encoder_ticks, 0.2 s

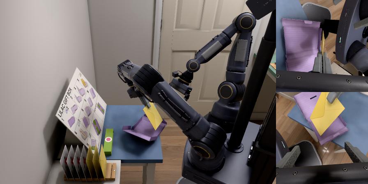R joints 23 8 43 137 2 21 -52, 323 -51 141, 22 52 -83, 92 -39 0, 110. L joints -6 49 23 77 -15 97 -50, 411 56 153, -57 -2 -82, -82 -3 57, 0. Torso joints 471. Base. Camera -30 903 880, 42 -71 -56, -86 -52 1
2308,2144,2542,3607,2076,2284,1455,110,1978,2604,2311,2920,1876,3153,1480,0,471,0,0,2048

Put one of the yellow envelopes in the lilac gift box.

2307,2145,2542,3607,2076,2284,1455,110,1985,2619,2305,2941,1867,3119,1475,0,471,0,0,2048
